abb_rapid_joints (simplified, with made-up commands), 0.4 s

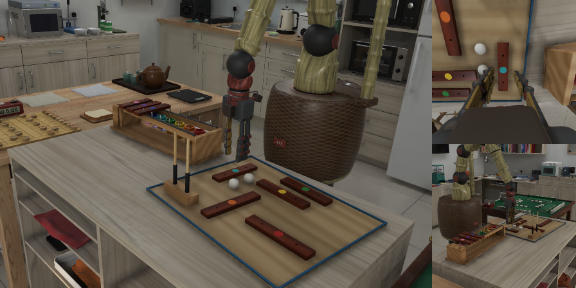R joints -9 13 41 98 -1 28 8, 509 77 87, -1 -1 -100, 3 -100 1, 48. Torso joints 266. Base. Camera 1350 945 607, -61 -70 -38, -76 64 5
MoveAbsJ [-9.3,12.8,41.2,98.3,-0.8,28.3,8.4], v10, fine, tool0;
g_MoveTo 48.0;
Set_torso [266.4];
Set_base [0.0,0.0,0.0];

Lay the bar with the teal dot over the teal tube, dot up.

MoveAbsJ [-9.3,14.4,42.2,97.5,0.0,26.1,7.8], v50, fine, tool0;
